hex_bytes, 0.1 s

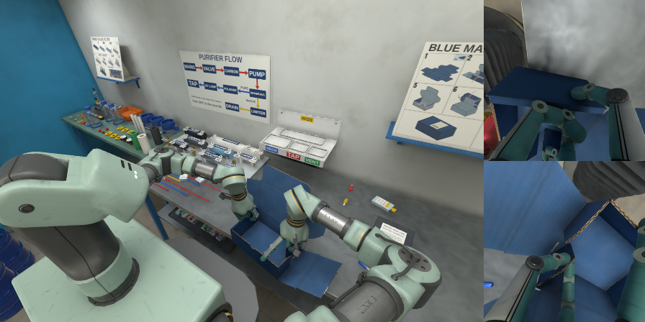R 118 721 434, -5 100 -4, -79 -2 61, 69, tips 0 2 142, 96 54 129, -6 13 140. L -30 722 574, 15 99 5, -3 -4 100, 21, tips 0 21 137, -19 7 93, -14 3 146. Base. Camera 784, -5 59 80, 100 8 0

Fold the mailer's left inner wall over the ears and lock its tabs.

80080080080080080082A800800800800800800800800800800800800800800800FF78007FB80F80080080081A8147EC800800800
